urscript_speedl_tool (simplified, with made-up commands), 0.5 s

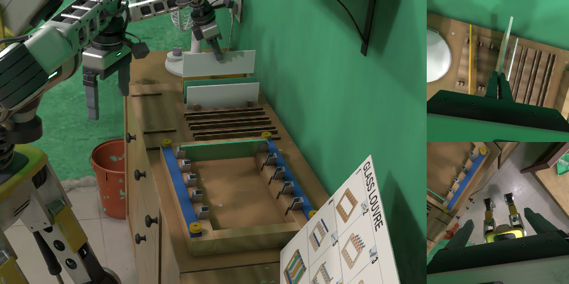R -180 615 1218, 0 100 0, -38 0 -92, 110. L 52 776 1871, 35 93 13, 25 4 -97, 5. Base. Camera 941, 2 50 87, 100 -5 0

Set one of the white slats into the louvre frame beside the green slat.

right: speedl(in_tool([0.000, 0.000, 0.000, 0.00, 0.00, 0.00]), a=5)
right: rq_move(0)
left: speedl(in_tool([-0.032, 0.236, -0.029, 0.18, 0.01, 0.09]), a=5)
left: rq_move(254)
set_base([0.000, 0.000, 0.000])
